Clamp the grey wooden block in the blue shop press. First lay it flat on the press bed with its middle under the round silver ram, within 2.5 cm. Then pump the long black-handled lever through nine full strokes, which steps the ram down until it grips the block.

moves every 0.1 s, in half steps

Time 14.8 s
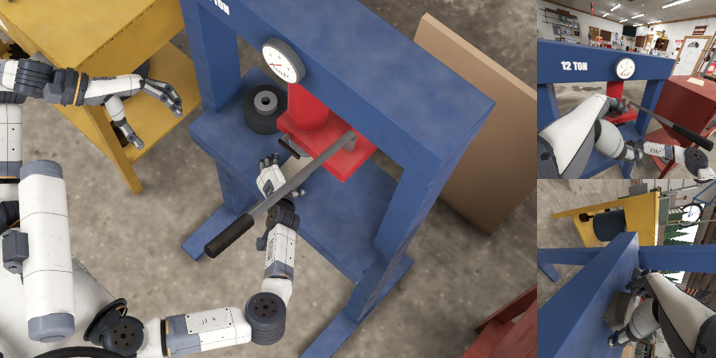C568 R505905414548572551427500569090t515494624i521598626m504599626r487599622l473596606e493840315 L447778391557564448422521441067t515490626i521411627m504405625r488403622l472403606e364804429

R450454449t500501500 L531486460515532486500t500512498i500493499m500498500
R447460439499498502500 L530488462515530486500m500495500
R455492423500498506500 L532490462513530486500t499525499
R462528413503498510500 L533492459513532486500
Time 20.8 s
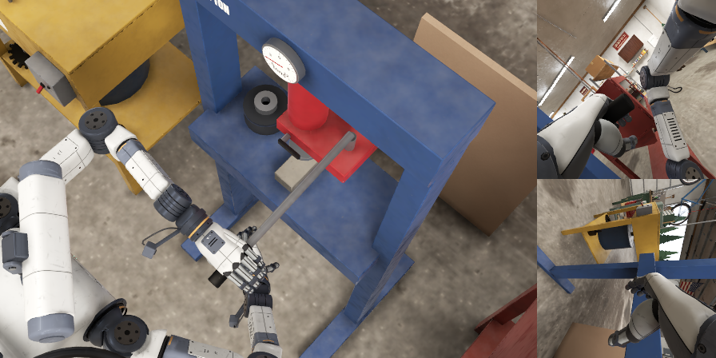C568 R489931376544573552431490572089t515495624i521598626m504598626r487599622l473596607e491849288 L484853339554577468451561562026t515473624i521433626m504433625r488432622l472430610e404842420

L504524506503500497500
L494464494490500511500
L488424487480500521500l500501499
L488406487475500523500e510444497
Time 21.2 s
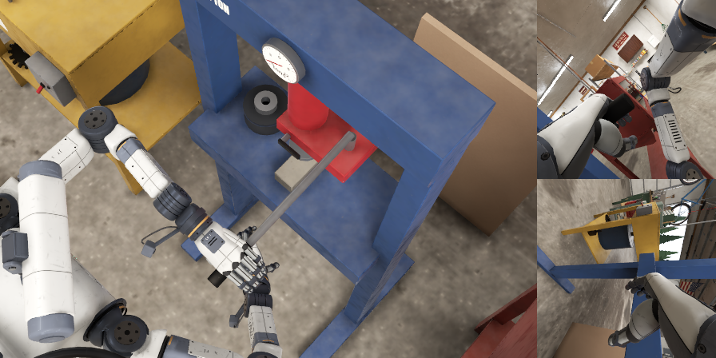C568 R489931375544573552431490572089t515495624i521598626m504598626r487599622l473596607e491849288 L483847338550579464448561560026t515473624i521433626m504433625r488432622l472430609e404838420

L493398491475500523500e509444493
L496392494474500525500l500499500e510450489
L501392498473500524500e512458485
L506396502473500522500
